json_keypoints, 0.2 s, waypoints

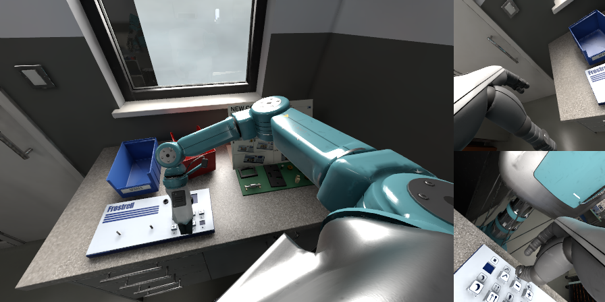R 337 -84 91, 0 0 -100, -90 43 0, 12, tips 15 28 124, 15 66 126, 6 44 74. L 419 320 352, 0 0 -100, -100 0 0, 96, tips 15 12 123, 21 -106 124, 4 -106 125. Base. Head -37 41. Camera 105 -51 565, 60 -45 -66, -60 -80 0
{"right": {"points": [337.3, -83.5, 211.0, 351.6, -90.4, 91.0, 322.6, -76.6, 91.1], "thumb": [14.6, 27.7, 123.8], "index": [15.0, 66.0, 125.8], "middle": [6.4, 43.7, 74.1]}, "left": {"points": [419.2, 320.2, 472.1, 361.2, 320.1, 352.1, 477.2, 320.2, 352.0], "thumb": [15.2, 12.0, 123.1], "index": [21.2, -105.7, 124.2], "middle": [4.1, -106.2, 125.3]}, "base": [0.0, 0.0, 0.000], "head": [-0.643, 0.719]}

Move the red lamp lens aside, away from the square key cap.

{"right": {"points": [337.5, -83.4, 210.8, 351.6, -90.3, 90.8, 322.8, -76.5, 90.8], "thumb": [14.8, 27.7, 123.8], "index": [14.8, 65.7, 125.8], "middle": [6.5, 43.1, 73.3]}, "left": {"points": [419.3, 320.2, 471.8, 361.3, 320.1, 351.8, 477.3, 320.2, 351.7]}, "base": [0.0, 0.2, 0.001]}
